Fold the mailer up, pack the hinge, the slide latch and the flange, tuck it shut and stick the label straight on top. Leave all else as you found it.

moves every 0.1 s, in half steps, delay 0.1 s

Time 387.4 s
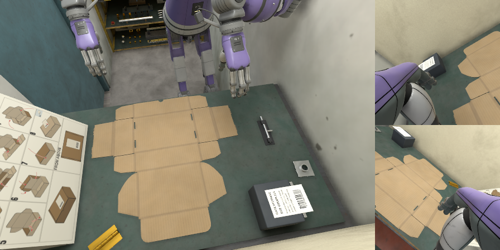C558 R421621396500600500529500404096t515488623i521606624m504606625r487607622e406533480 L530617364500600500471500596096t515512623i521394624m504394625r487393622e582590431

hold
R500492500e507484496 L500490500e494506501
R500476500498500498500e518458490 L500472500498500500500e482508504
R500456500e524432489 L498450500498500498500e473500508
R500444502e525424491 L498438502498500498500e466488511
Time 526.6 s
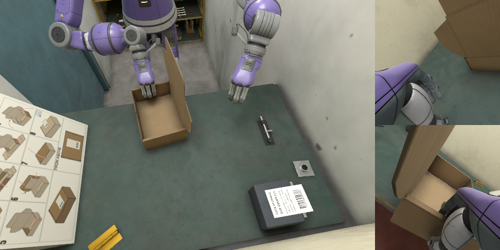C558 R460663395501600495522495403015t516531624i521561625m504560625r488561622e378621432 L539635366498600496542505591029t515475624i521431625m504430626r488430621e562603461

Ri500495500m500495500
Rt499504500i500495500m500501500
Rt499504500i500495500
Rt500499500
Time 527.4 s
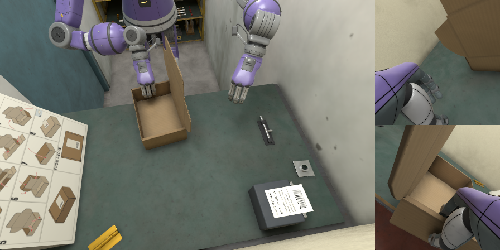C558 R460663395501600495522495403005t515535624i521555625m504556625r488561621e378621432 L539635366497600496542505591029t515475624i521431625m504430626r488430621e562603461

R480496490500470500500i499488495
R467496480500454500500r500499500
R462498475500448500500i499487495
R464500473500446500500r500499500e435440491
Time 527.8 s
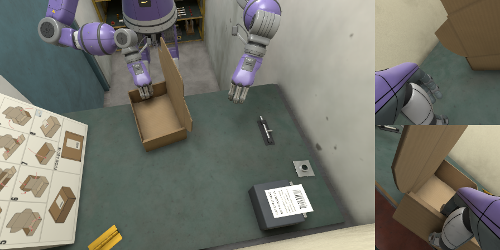C558 R454662392502600495548495412004t517536624i521556626m504555625r488560621e367615432 L539635366497600495542505591029t515475624i521431625m504430626r488430621e562603461

R463500467500446500500
R461498461502446500500
R465498456502446498500t499518493i500485494r500499500
R468498451502446498500
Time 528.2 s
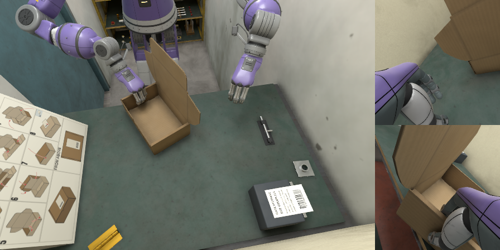C558 R447663385503600497577496437004t517536624i521556626m504554624r488559621e358602429 L539635366498600495542505591029t515475624i521431625m504430626r488430621e562603461

R471498449500446500500
R477498446500448500500
R482498442500448500500
R488498441500446500500
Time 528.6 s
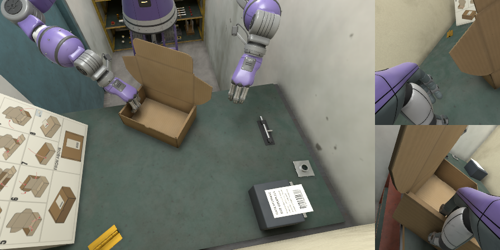C558 R441663374504600499595496469004t517536624i523555626m504555625r488558621e360593423 L539635366498600496542505591029t515475624i521431625m504430626r488430621e562603461

R494498442500444498500
R500500441500444498500
R504500442500444500500
R506498452500454500500t499519493i497487494r500499500
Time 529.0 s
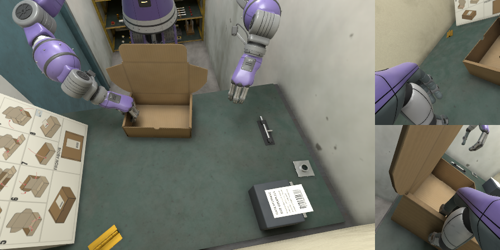C558 R441662362505600501600495507004t516536624i523555626m504555625r488558621e375596415 L539635366498600496542505591029t515475624i521431625m504430626r488430621e562603461

R505498474500476500500
hold
hold
hold
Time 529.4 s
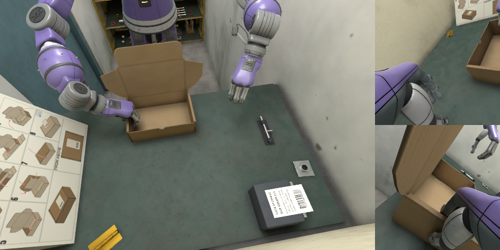C558 R441662359506600501598494518004t515536624i520555625m504555625r488557621e383596413 L539635366498600495542505591029t515475624i521431625m504430626r488430621e562603461

hold
Rt500515495i500489496m501495498r500499500
Rt500506498i500496498m500498499
Rt500499500i500501500m500501500r500501500
Rt500499500r500502500
Rt500498500i500502500m500502500r500503500
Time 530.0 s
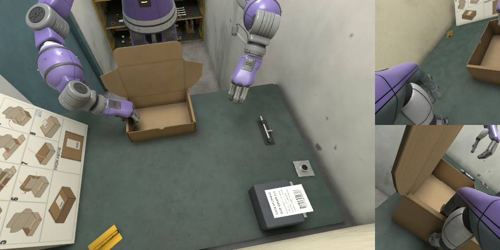C558 R441662359505600501598495517007t515534624i520556625m503557625r488557621e382596413 L539635366498600496542505591029t515475624i521431625m504430626r488430621e562603461

Rt500498500i500502500m500502500r500503500
Rt500495500i500506500m500506500r500505500
Rt500490500i500512500m500511500r500511500
Rt500492500i500510500r500509501
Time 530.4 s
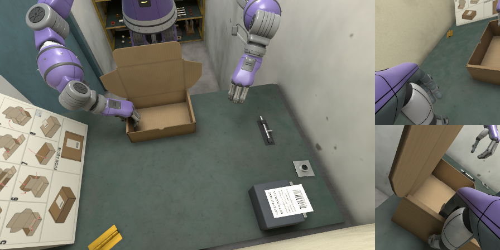C558 R441662359505600501598495517015t515531624i520560625m504561625r488562621e382596413 L539635366498600496542505591029t515475624i521431625m504430626r488430621e562603461

Rt500496500
Rt500499500
Ri501501500
hold
hold
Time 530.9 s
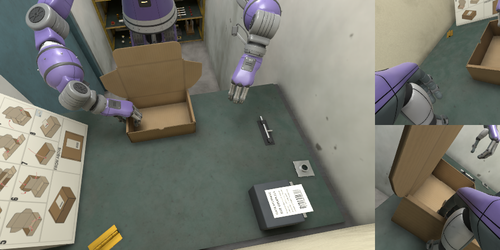C558 R441662359505600501598495517030t515524624i521569625m503569625r488570622e382596413 L539635366498600496542505591029t515475624i521431625m504430626r488430621e562603461

R500498500
hold
R500496500
R500478498499508504500
R499454494498516511500
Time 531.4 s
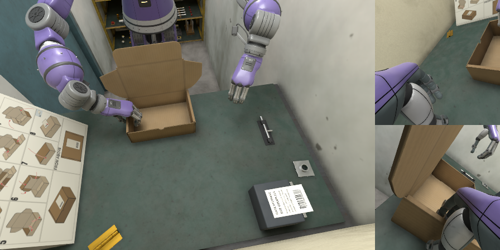C558 R441662359505600501598495517030t515524624i521569625m503569625r488570622e381595413 L539635366498600496542505591029t515475624i521431625m504430626r488430621e562603461

R497432495498514509500e468456492
R498422498499506504500e472454493
R496418499e478458494
R498420498e485462495
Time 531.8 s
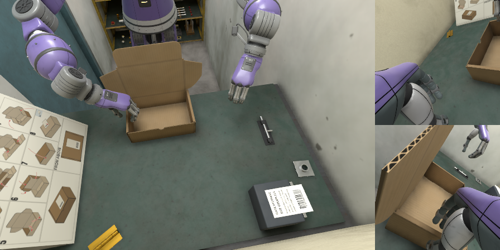C558 R441647358500600500600500509030t515524624i521569625m503569625r488570622e375586412 L539635366497600496542505591029t515475624i521431625m504430626r488430621e562603461

R500446500
hold
hold
R500500500
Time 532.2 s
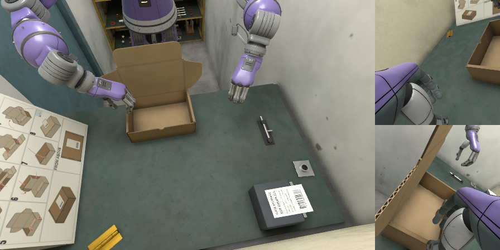C558 R441638358500600500600500509030t515524624i521569625m503569625r488570622e374583411 L539635366497600496542505591029t515475624i521431625m504430626r488430621e562603461

L498498500498500500500
L485498515489510506500
L470498535478522515500
L461502547473530520500
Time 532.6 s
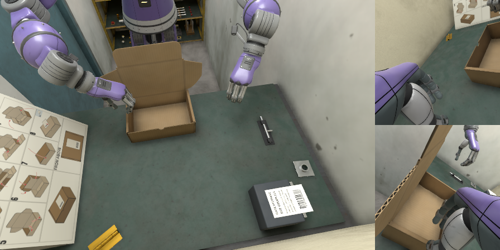C558 R441638358500600500600500509030t515524624i521569625m503569625r488570622e374583411 L536635369493599489548513587029t515475624i521431625m504430626r488430621e563604466

L459510547472532524500
L458518545473530526500
L460524543475530528500
L458526545477530529500
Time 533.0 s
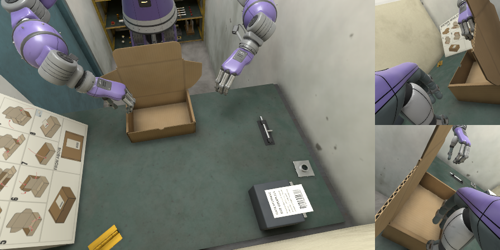C558 R441638358500600500600500509030t515524624i521569625m503569625r488570622e374583411 L527637378472592474560538570029t515475624i521431625m504430626r488430621e563610478

L461524541479528529500
L473516528486520519500
L490506510
hold
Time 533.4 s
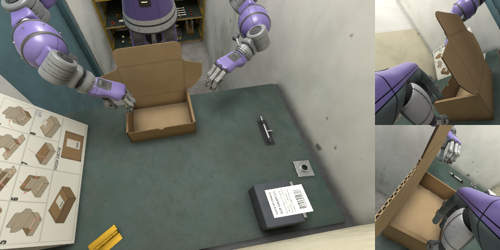C558 R441638358500600500600500509030t515524624i521569625m503569625r488570622e374583411 L521640384456584470563553557029t515475624i521431625m504430626r488430621e559617483

hold
R500498500 L500498500
R500496500e495502495 L500496500e506500501
Re488508492 Le512506500
R500500500e481516488 L500498500e516512501
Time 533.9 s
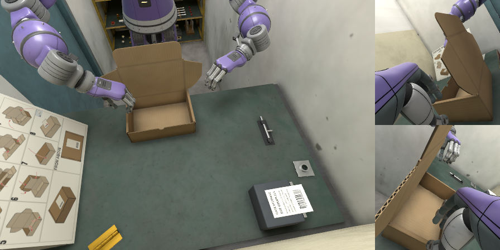C558 R441638358500600500600500509030t515524624i521569625m503569625r488570622e373584411 L521640384456585470563553557029t515475624i521431625m504430626r488430621e560617482

Re479520486 L502494498498500500500e518516500
Re479524486 L500496500e518520498
Re481528486 Le520522498
Re483530485 L500498500e520522498
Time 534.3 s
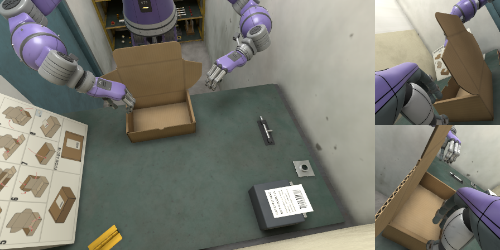C558 R441638358500600500600500509030t515524624i521569625m503569625r488570622e369589408 L521640384456585470563553557029t515475624i521431625m504430626r488430621e564621482

Re487530486 Le518524496
R500498500e489528488 L500498500e515522495
R500500500e492526489 L500500500e513520495
R500502500e494522491 Le511518496
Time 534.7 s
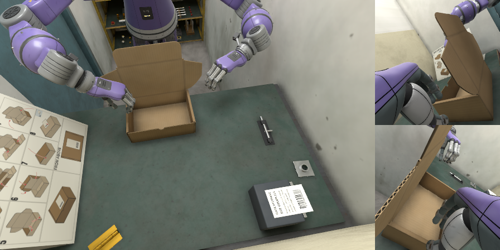C558 R441638358500600500600500509030t515524624i521569625m503569625r488570622e366595406 L521640384456585470563553557029t515475624i521431625m504430626r488430621e567625481

R500502500e496516493 L500502500e507514496
R500502500e499512496 Le506510499
hold
R500502500
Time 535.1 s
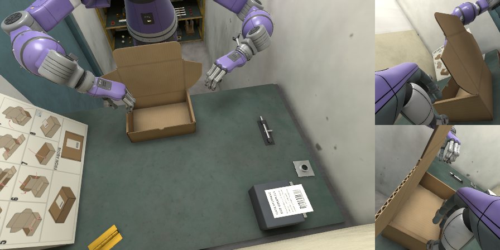C558 R441638358500600500600500509030t515524624i521569625m503569625r488570622e366597405 L521640384456584470563553557029t515475624i521431625m504430626r488430621e568627481

hold
hold
B500500501
B501498507
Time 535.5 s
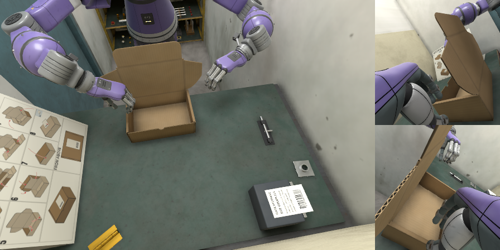C558 R441638358500600500600500510030t515524624i521569625m503569625r488570622e366597405 L521640384456584470563553557029t515475624i521431625m504430626r488430621e568627481

B504495519
B507491533
B511488547
B513485559
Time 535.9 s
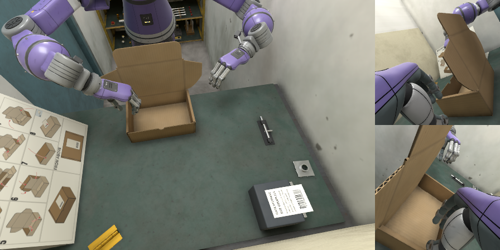C558 R449638355500600500598500518030t515524624i521569625m503569625r488570622e371597395 L527640387458584466558553562029t515475624i521431625m504430626r488430621e566627488

B515482567
B516481573
B517480577
B518480580
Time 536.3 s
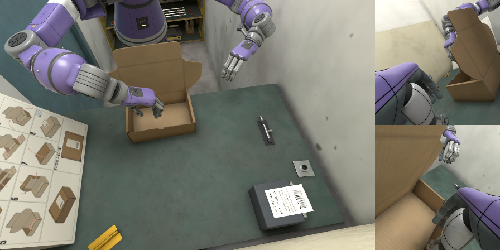C558 R470638350500600500593500537030t515524624i521569625m503569625r488570622e385597373 L540640398466584458544553572029t515475624i521431625m504430626r488430621e558627504

B517480578
B516482573
B515483567
B513485557
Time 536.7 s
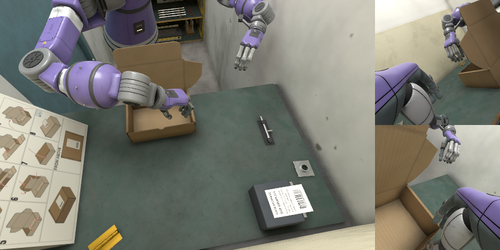C558 R493638350500600500583500556030t515524624i521569625m503569625r488570622e405597355 L551640411476584452528553580029t515475624i521431625m504430626r488430621e546627519

B510488546
B507492533
B504495519
hold
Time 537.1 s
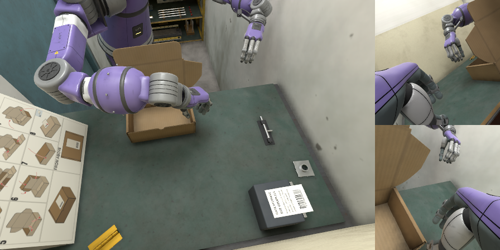C558 R504638351500600500576500564030t515524624i521569625m503569625r488570622e416597347 L556640418481584450520553582029t515475624i521431625m504430626r488430621e539627525

hold
hold
hold
hold
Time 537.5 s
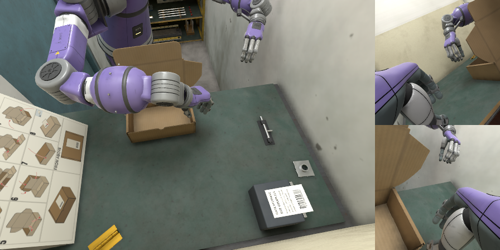C558 R504638352500600500576500564030t515524624i521569625m503569625r488570622e416597347 L556640418481584450520553582029t515475624i521431625m504430626r488430621e539627525

hold
Rt500497501i499504501m501498498r500499499
Rt500487502i498516502m501485488r500491495
Rt500474501i496528500m502478472r501477479
Rt500469498i495529497m502479457r502471459
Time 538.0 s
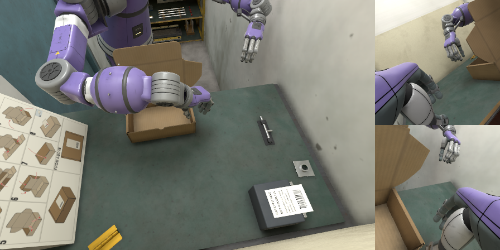C558 R504638352500600500576500564043t515512626i519585627m504554612r488559615e416597347 L556640418481584450520553582029t515475624i521431625m504430626r488430621e539627525

Rt500476497i496521496r502482454
Rm501497481r501493470
Rm500499494r500500485
Rm500500495
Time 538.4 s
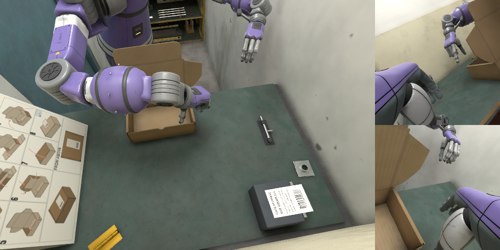C558 R504638351500600500576500564072t515488623i515606623m506543578r490539570e416597347 L556640418481584450520553582029t515475624i521431625m504430626r488430621e539627525

Rr500501497
hold
hold
R495500495500502500500i500497501
R472498465500518498500t500506501i499487502
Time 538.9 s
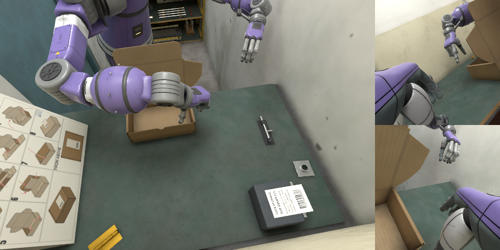C558 R504638351500600500576500564072t515488623i515606623m506543574r490540567e416597347 L556640418481584450520553582029t515475624i521431625m504430626r488430621e539627525

R445496430497534496500t500511502i499482499
R426496409497544496500t500511501i500485496
R424498407497544496500t500510499i500489488e415490503
R429500410495544497500t500510494i501489485
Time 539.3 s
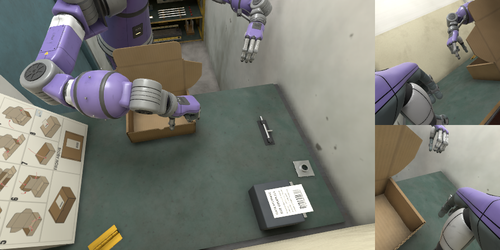C558 R492638338502600498589499545051t515499625i515587622m506543574r490540567e400597347 L555640418481584450520553582029t515475624i521431625m504430626r488430621e539627525

R428500409495546497500t500511488i501490488
R429504410495544497500t501512484i502490494
R428506409496544499500t501510487i501491498
R431508410496544499500t502512493i501494500
